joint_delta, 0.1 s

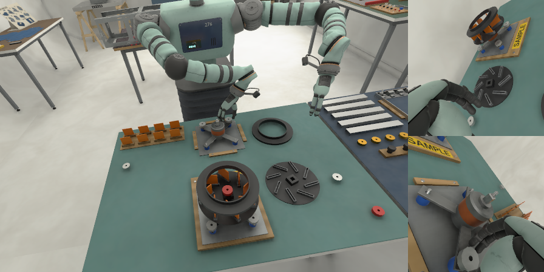R joints 88 0 -92 82 129 -140 -133, 354 61 45, 0 0 -100, 33 -95 0, 37, tips 13 15 105, 20 64 106, 5 64 106. L joints 55 82 -50 100 104 -57 15, 531 332 172, 0 0 -100, -86 51 0, 48, tips 12 -9 104, 20 -69 105, 5 -69 106. Torso joints 257. Base. Camera 1098 -89 644, -74 3 -67, 13 99 -10

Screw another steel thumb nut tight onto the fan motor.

R497501501506492496490499t500500500m500500500 L500500500500500500500501t500500500i500500500m500500500 B500500500
